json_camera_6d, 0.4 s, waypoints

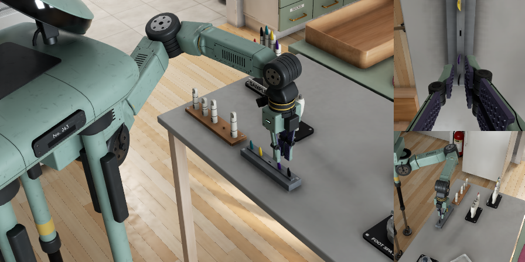R 216 57 1513, 7 81 59, 82 -39 43, 15. Base. Camera 1034, -7 -81 -59
{"arm": {"position": [0.216, 0.057, 1.513], "rotation": [-0.572, -0.449, 0.686, 0.817, -0.385, 0.429], "gripper": 0.015}, "base": [0.000, 0.000, 0.000]}

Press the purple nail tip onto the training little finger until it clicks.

{"arm": {"position": [0.218, 0.066, 1.519], "rotation": [-0.572, -0.447, 0.688, 0.817, -0.386, 0.428], "gripper": 0.015}, "base": [0.000, 0.000, -0.001]}
